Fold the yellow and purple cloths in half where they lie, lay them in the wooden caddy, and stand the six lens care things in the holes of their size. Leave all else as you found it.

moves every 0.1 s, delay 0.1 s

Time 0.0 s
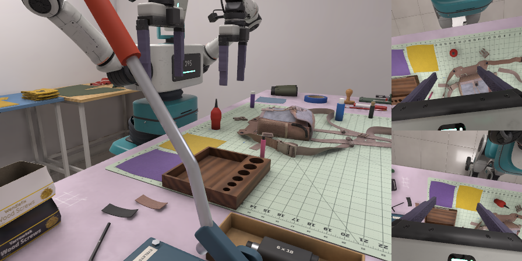C517 R479520437500600500551500586128e405469440 L530529484500600500550500586128e552474555

hold
R500498500 L500498500
R500492500e500492500 L500492500e500492500
R500484500e500483500 L500484500e500484500
R500478500e500479500 L500478500e500479500
R500474500e501478501 L500474500e499478500
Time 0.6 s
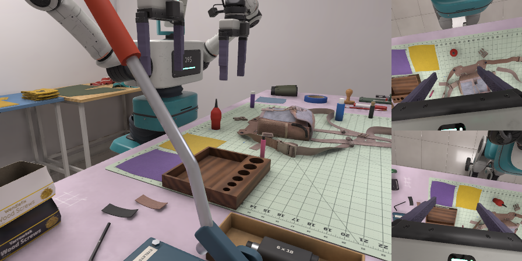C517 R479515437500600500551500586128e405465441 L530524484500600500550500586128e552470555

R500477500e501478501 L500476500e499478500
R500479500e500479500 L500479500e500479500
R500479500e500479500 L500480500e500479500
R500479500e500479500 L500480500e500479500
R500480500e500480500 L500480500e500479500
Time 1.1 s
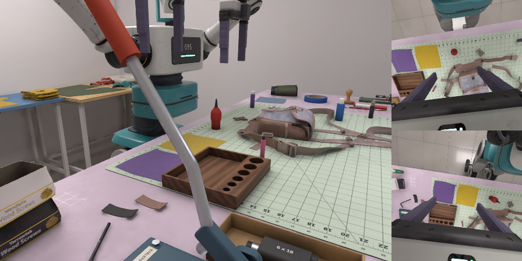C517 R479502437500600500551500586128e406453441 L530511484500600500550500586128e551458555

R500481500e500480500 L500481500e500480500
R500483500e499481499 L500482500e501481500
R500487500e499483498 L500487500e502483500
R500494500e499491499 L500494500
hold
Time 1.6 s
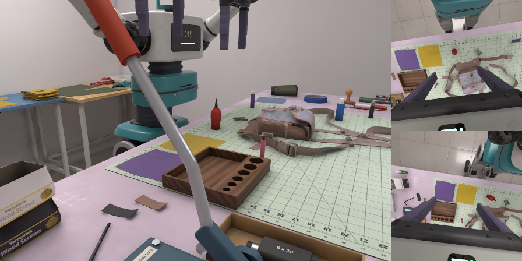C517 R479493437500600500551500586128e405441440 L529502484500600500550500586128e552447555

hold
hold
hold
hold
B497500504
B491500513
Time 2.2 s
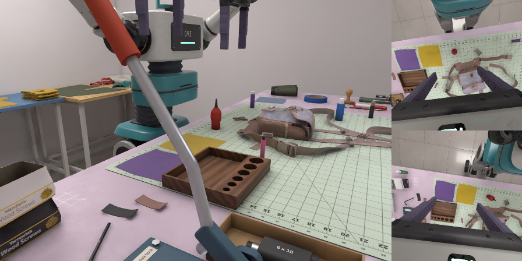C517 R479493437500600500550500586128e405442440 L530502485500600500550500587128e551447556

B484500523
B478499532
R500499501 B472499540
B466499549
R500500501 L500500501 B461498556
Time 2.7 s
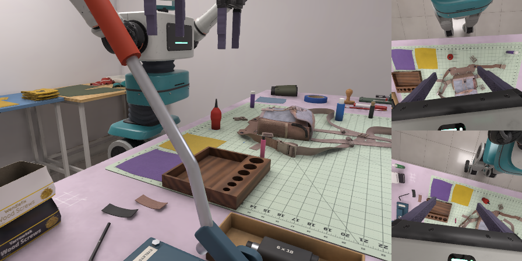C517 R482493447500600500538500592128e408441440 L525502500500600500538500593128e537447574

B457497563
B453497568
R500500500 B450497573
B448496576
B446496578
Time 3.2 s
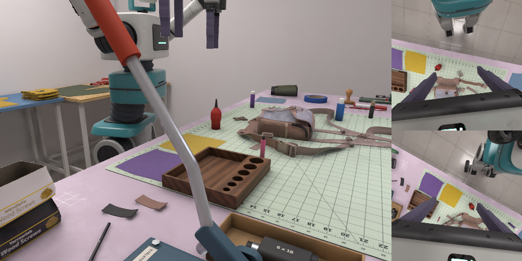C517 R483493465500600500515500599128e413441441 L513502527500600500515500599128e511447598

B445496579
L499499500 B446496579
B447496577
B449496574
B452497571
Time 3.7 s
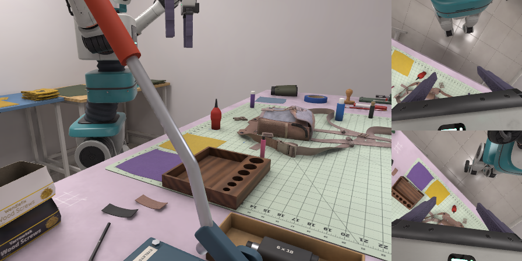C517 R478493487500600500485500599128e419441443 L488502555500600500485500599128e465447622

B455497566
B459498560
B464498553
B469499545
R501500499 B475499536
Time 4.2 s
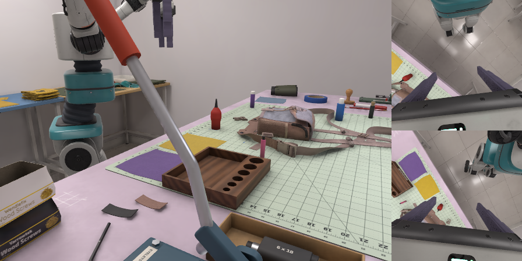C517 R470493502500600500463500593128e423441445 L464502570500600500462500593128e424447631

L501501499 B481499528
B487500518
B494500508
R500500500 L501500500 B499500498
B501500485
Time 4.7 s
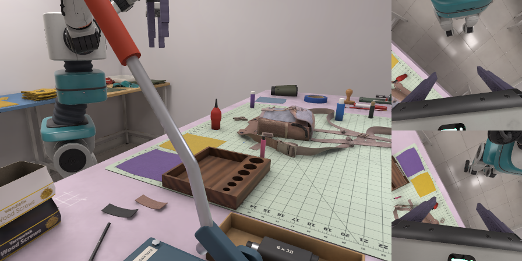C517 R467493506500600500456500590128e424441446 L455502574500600500455500590128e408447631

B500500472
R499500498 B500500460
B500500449
L501500499 B500500440
L501500499 B499500433
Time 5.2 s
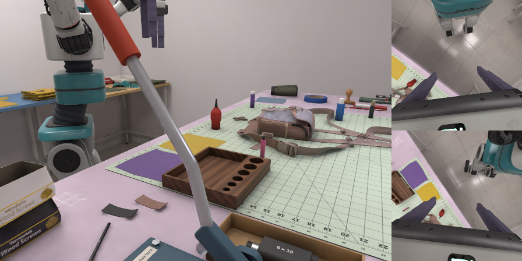C517 R460493491500600500469500595128e411442440 L458502561500600500469500595128e418447625

B499500429
R499500499 B500500426
B500500427
B500500430
B500500435
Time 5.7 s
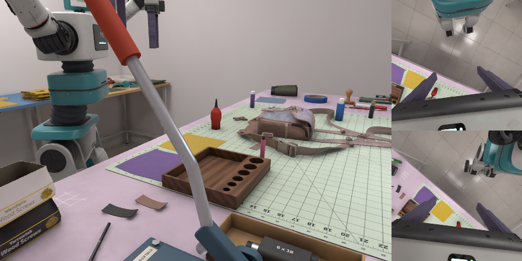C517 R440493468500600500496500600128e379442431 L458502534500600500496500600128e437447608

B500500442
B500500452
R501500501 B500500463
L500500501 B500500475
B500500488
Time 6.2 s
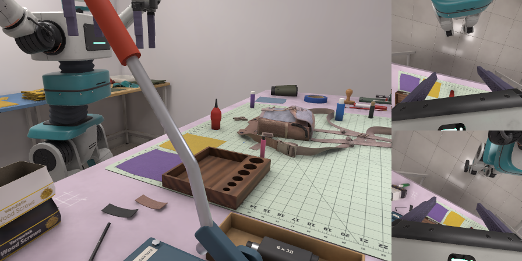C517 R423493455500600500515500599128e355442431 L453502517500600500515500599128e447447592

R501500501 L501500501 B502500493
L501500501 B507500486
B514500472
R500500498 B521500458
B526499447
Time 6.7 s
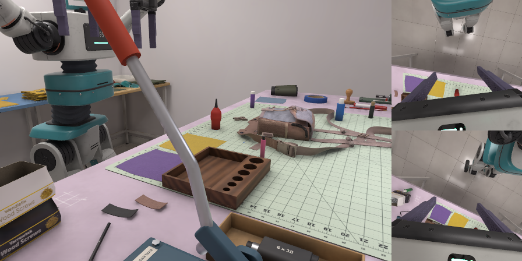C517 R420493449500600500524500597128e349442432 L456502509500600500524500597128e457447583

L500500499 B530498438
B534498432
B536498428
B536497426
L500500499 B535497428
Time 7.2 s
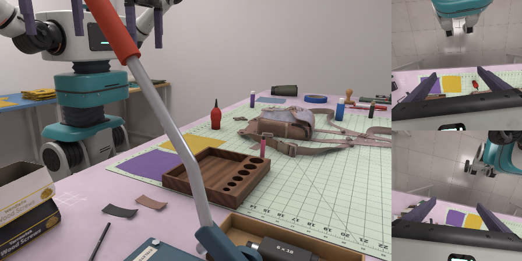C517 R410493433500600500549500587128e336442435 L460502481500600500548500588128e480447552

B533498432
R499500500 B530498438
L500500501 B525499447
B520499458
R500500501 B514499470
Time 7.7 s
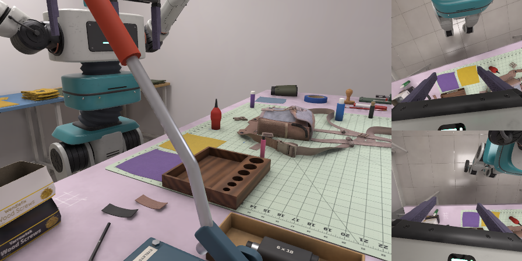C517 R398493422500600500567500574128e327442440 L457502458500600500567500575128e493447523

L500500501 B508500484
R501500501 L501500501
R501499501
hold
hold
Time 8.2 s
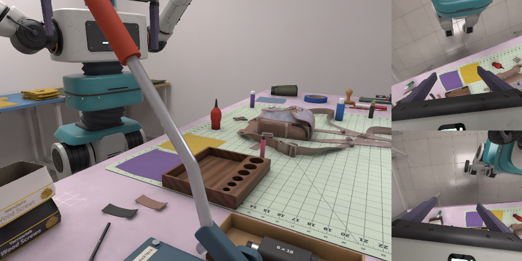C517 R397493421500600500569500573128e326442440 L457502455500600500569500573128e494447519

hold
hold
hold
hold
R500500499500502499500
R500501497501505497500
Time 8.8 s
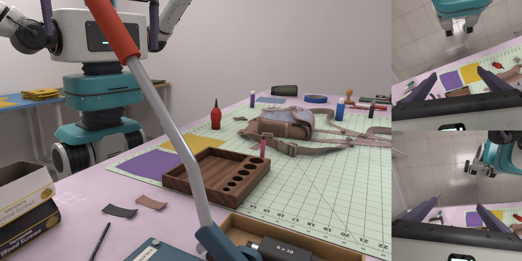C517 R397493421500600500569500572128e326442440 L457502455500600500569500573128e494447519

R501501494503508494500
R501502491504512491500
R502503489505515490500
R504504487507517488500
R506505485509520487500
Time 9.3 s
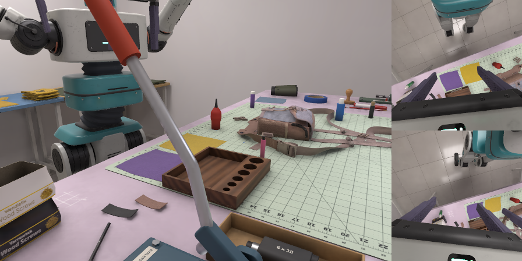C517 R398494416516599506582484555128e321448439 L457502455500600500569500573128e494447519

R508507484512522486500
R511508484514523485500e487539486
R516509484517523485500e491544482
R522511484520522486500e497545480
R528512485522521487500e503544479
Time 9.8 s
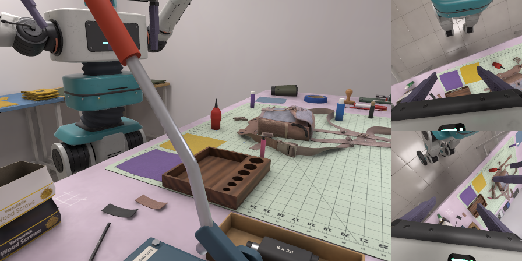C517 R404498408547586519587451508128e314468432 L457502455500600500569500573128e494447519

R534512488524520489500e509545477
R540511492526517491500e516543474
R548510497527514494500e525540474
R554509503527512497500e532534473 Le500499500
R559508510526510500500e538527474
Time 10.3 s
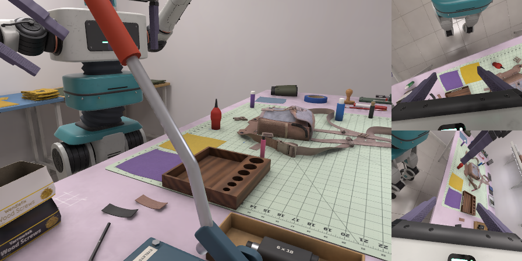C517 R427505403569563537572448454128e321492418 L457502455500600500569500573128e495447519

R561505516523507502500e544520475
R559506520520504506500e549514477
R553511522514500510500e551505480
R545518523506497513500e551499484
R537522521500496515500e550494488
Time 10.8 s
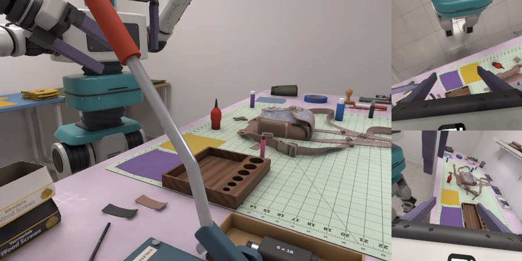C517 R460511415562557554574480436128e353502403 L457502455500600500569500573128e494447519

R530523517495496517500e547488492
R524522514492496517500e547484495
R521519511490497516500e543481498
R517515508489498515500e540481501
R514511505488499513500e534480504 Le501498500
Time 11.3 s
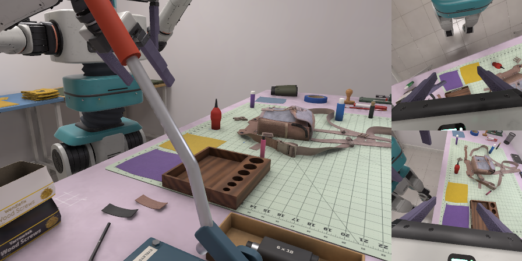C517 R473522422539578549582495443128e374495401 L457502455500600500569500573128e494448519

R511509503488499511500e529480505
R508507501489500510500e525483506
R506504499491501508500e521484506
R505503498493501506500
R503501499494501504500
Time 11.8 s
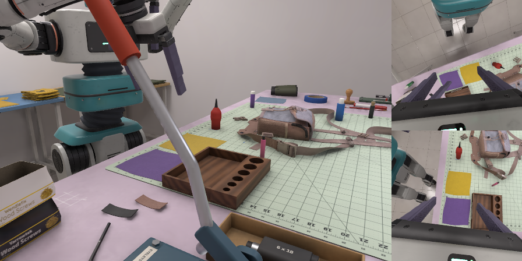C517 R478525423522592532582500443128e390485404 L457502455500600500569500573128e494448519

R502500499
hold
hold
hold
hold
Le504503497
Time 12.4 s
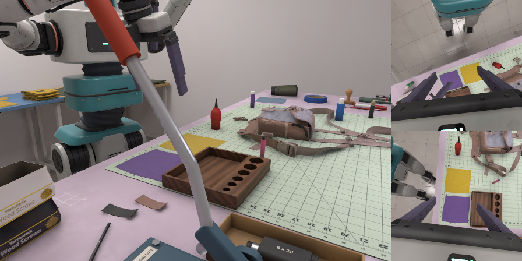C517 R479526423520594528582500443128e393483405 L457502455500600500569500573128e494448519

Le508514492
R500501500 Le509523488
Le507526486
Le505526486
Le503527485
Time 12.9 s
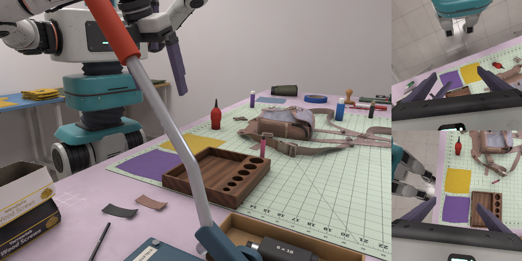C517 R479526423520594528582500443128e393483405 L457502455500600500568500573128e498456514

Le501527485
Le499520489
hold
hold
hold
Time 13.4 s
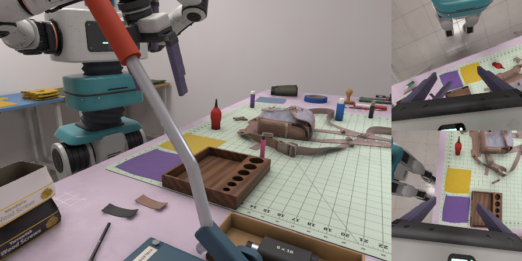C517 R479526423520594528582500443128e393483405 L457502455500600500568500573128e498467509

hold
R504507506500500501460 L506504502501494501460e506497506
R509514513499500501460 L513509504502488502460e512495512
R513523519499499500460 L522514506502481503460e518492520
R515530521 L527517508502474505460e522488528
R515534521500500500460 L532521510502468506460e526490534
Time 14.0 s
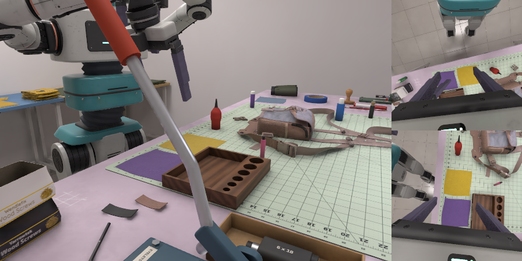C517 R482532428519594528582500443111e396485406 L462506457497600502555500584092e503465514

R514535519500500500460 L537524510502465507472e528502533
R512535517500500500474 L539525510502463508500e530513535
R509533514 L539525510501463508500
R507526511 L538524509499463508500
R505519507 L539525508498463507500
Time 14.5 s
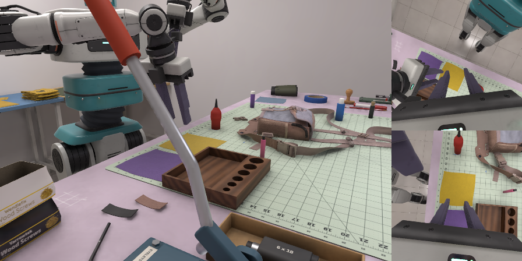C517 R489551438518594528582500443045e402493408 L482519462483599498491500600045e518467533

R503510503 L540525507497463507500
L539527506496464506500
L533533502496467505500
L524540497497472504500
R499500500 L512544491498482502500
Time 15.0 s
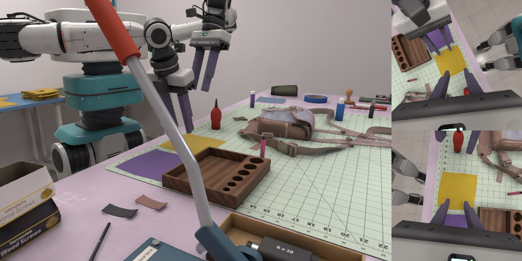C517 R490556440519594528582500443045e404496408 L503534466478595478429500571045e528478554

L501543487498491501500
L494534487499497500500
L494524491
L497512495
L499504499
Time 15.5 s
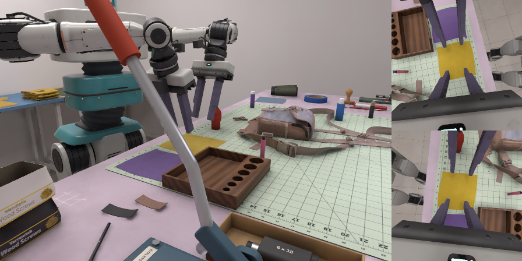C517 R490556440519594528582500443045e403496408 L504554460480594472418500557045e529488553

hold
hold
R500512500500501500500 L501511500
R500523500 L501523500500501500500
R500527500501501500500 L500527500500502500500
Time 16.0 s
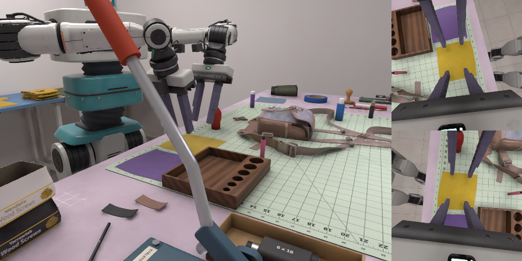C517 R490558440519594527582500443045e403497408 L504557460481594472418500557045e529489553

R499524501500502499500 L500524500
R499519500 L500519500
R500512500500500500500 L500512500
R500506500 L500506500
hold
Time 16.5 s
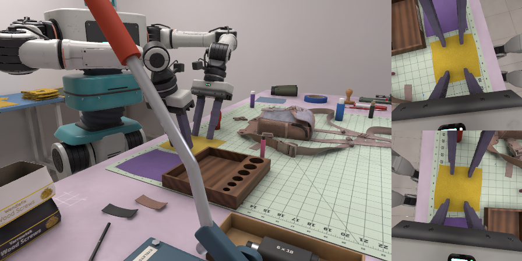C517 R490569440520594527581500441045e402503408 L504569460480594472419500559045e529494552

hold
R500503500500500500490 L500502500500500500490
R500503500500500500490 L500502500500500500490
R500503500500500500490 L500502500500500500490
L500502500500500500490
L500502500500500500490
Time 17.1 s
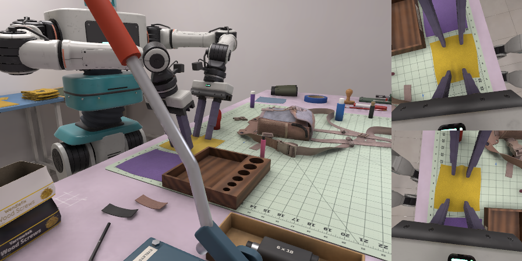C517 R490569440520594527581500441045e402503408 L504569460480594472419500559035e529495552

R500503500500500500490 L501502500500500500490
R500503500500500500490
R500503500500500500490
L500502500500500500490
L500502500500500500490
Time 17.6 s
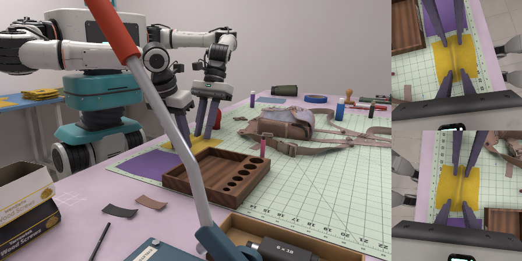C517 R490569440520594527581500441032e402503408 L504569460480594472419500559018e529495552

R500503500500500501490 L500502500501500500492
R500503500500500501490 L500502500501500500492
R500503500500500500492 L501502500500500500492
R500503500500500500492
R500503500500500500492 L500502500500500500495
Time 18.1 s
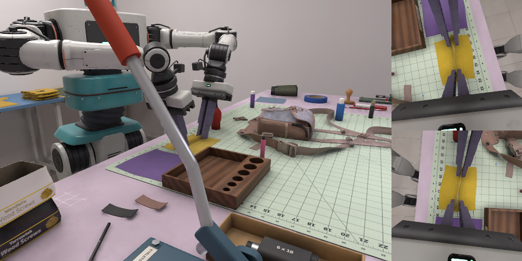C517 R490569440520594528581500441015e402503408 L504569460480594472419500559005e529495552

R500503500500500500494
hold
hold
hold
R500503500500500501495
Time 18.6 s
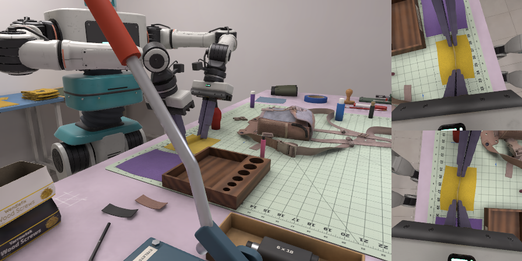C517 R490569440521594527581499441003e402503408 L504569460480594472419500559002e529495552

hold
hold
hold
hold
R500492499498500498500 L502491499499500498500
R502482498497500495500 L503481498497500495500
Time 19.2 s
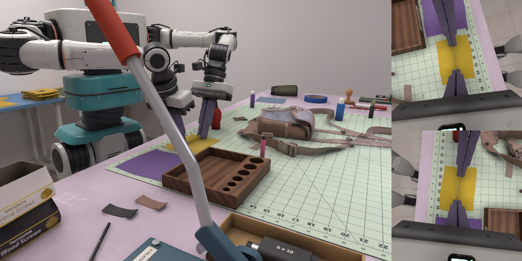C517 R490568440521594526581498441002e402502408 L504568460481594471419501559002e529494552

R504473497495500493500 L504473497495500493500
R506472496494500492500 L505472496494500492500
R510474493493500490500 L510474493493500490500
R512479491492500489500 L513479491492500489500
R511489492491500488500 L511489492491500488500
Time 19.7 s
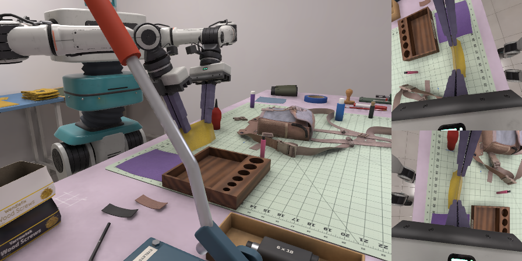C517 R494554437537592515579477443002e397496406 L509554456497592460421522557002e530487556

R507499494491500488500 L507500495491500488500e501497508
R499510500492500490500 L499510500492500489500e501500507
R492516505494500491500 L492516506493500491500
R486515510495500492500 L486515511494500492500
R483512513495499493500 L483511513495500493500
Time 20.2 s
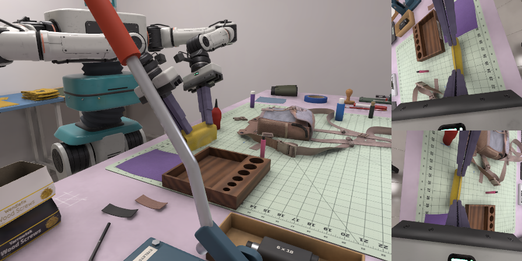C517 R494558437553585504573457447002e391498404 L508558457513585448427544553002e530488559

R483512513495499494500 L483512513496500494500
R485513511496500495500 L486513511497500495500
R487513509497500496500 L488513509497500496500
R489512508498500497500e492507500 L489512508498500496500
R493507505499500498500 L493507505
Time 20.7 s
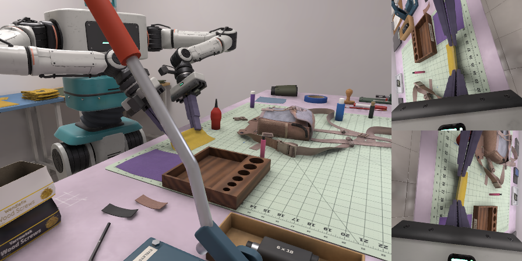C517 R485565443562579498568445451002e382505403 L500564463521579442432554549002e530494560

hold
R500501500 L500501500500500500500
hold
hold
R500500500499500500516 L500500500499500500516
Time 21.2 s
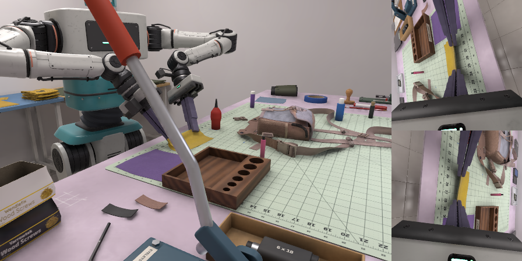C517 R484566444562578497567444452002e381505403 L499566464523578442433556549002e530496559

hold
hold
hold
hold
hold
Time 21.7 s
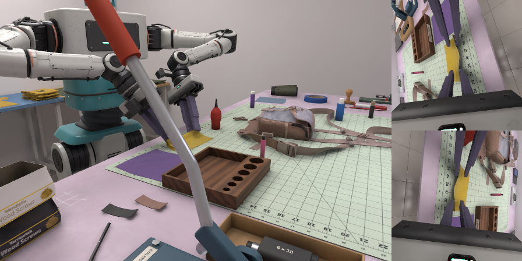C517 R484566444562578497567444452018e381505403 L499566464522578441433556548018e530496560

R499499501 L499499501501500500500
R493496505501500501500 L493496505502500501500
R488491508503500504500 L488491509503500504500
R490484507507500510500 L490484508507500509500
R494479501510500515527 L495479501510500514527
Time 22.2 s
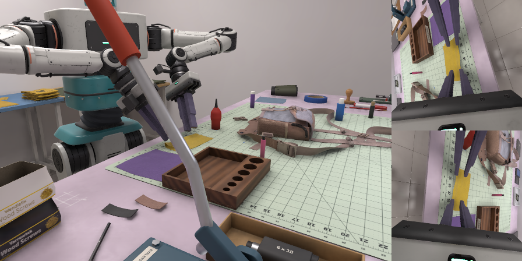C517 R480562447557582501571452449018e381502402 L495562467517582446429548551018e530492560

R494481485512500516500 L494481485511500516500
R492486469511499515500 L491485469511499515500e494483466
R490492458509498512500 L487492458509498513500
R489497454508497509500 L485498453507497510500
R489500451506497508500 L486501453506497509500
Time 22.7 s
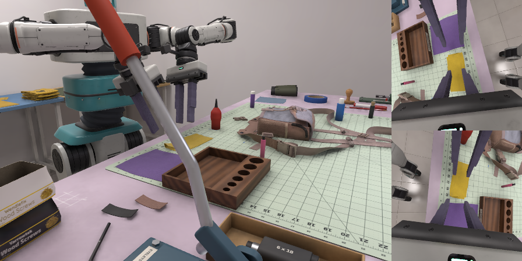C517 R476555432536592517581479445045e381495402 L491555452497592461420521556043e528486548

R488502451505498509500 L486501452505498508500
R489501453505498508500 L487501454504498507500
R490500456504498507500 L488501457504498507500
R492501466503498506500 L491502467503498506500
R495501476501499504500 L494502478502498504500
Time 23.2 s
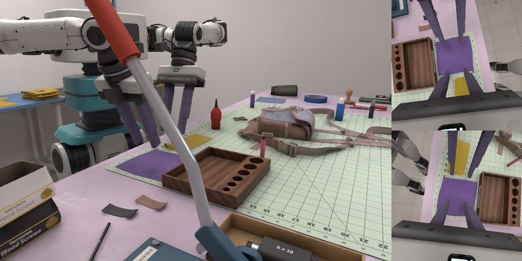C517 R470555406520594529585498448045e384496402 L483555426483594471416501553045e514490518

R497500488500500502500 L498501489
hold
R500500500 L500501500
hold
R500502499 L501502500
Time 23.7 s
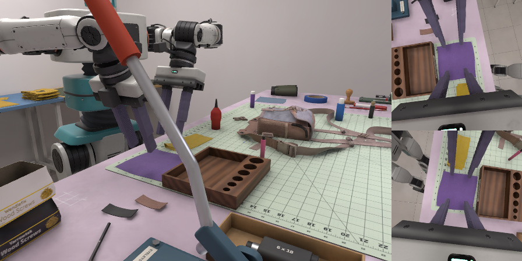C517 R470555403518594529585500448045e385496402 L482555423482594471415500553045e512491516

R499512500500502500500 L501512500500502500500
R498523501500504500500 L501522500500504500500
R498527502500504500500e495506499 L501526499500504500500
R498524502500504500500e494507500 L501525500500504500500
R499518501e498506500 L500519500
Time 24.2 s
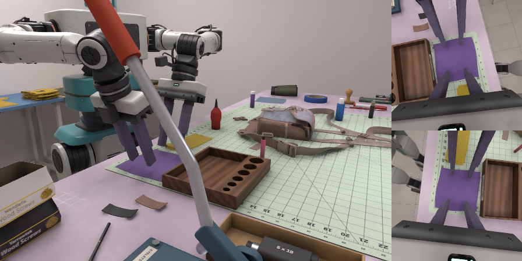C517 R469565403519594528583500444045e383498402 L483565423480594472418500557045e512495515

R500513500500501500500e498505501 L500512500
R500506500 L500507500
R500502500
hold
R500502500500500500490 L501502500500500500490
R500502500500500500490 L501502500500500500490
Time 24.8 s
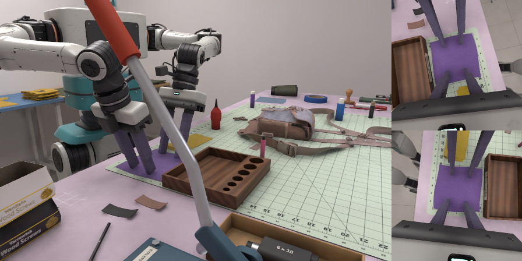C517 R469569403520594528582500442045e382500402 L483569423480594472419500558045e511498515

R500502500500500500490 L500502500500500500490
L500502500500500500490
L501502500500500500490
R500502500500500501490 L501502500500500500490
R500502500500500501490 L500502500500500500490
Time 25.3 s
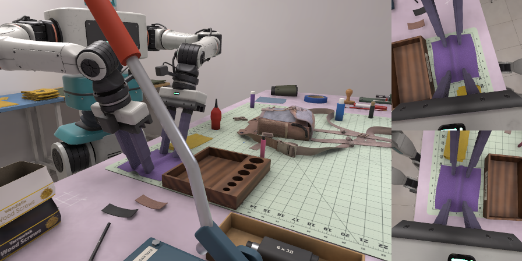C517 R469569403520594528582500442025e383500402 L483569423480594472419500558025e512498515

R500502500500500500490 L501502500500500500490
R500502500500500500490 L501502500501500500490
R499502500500500500492 L501502500501500500490
R500502500500500500492
R500502499500500500495 L500502500500500499492
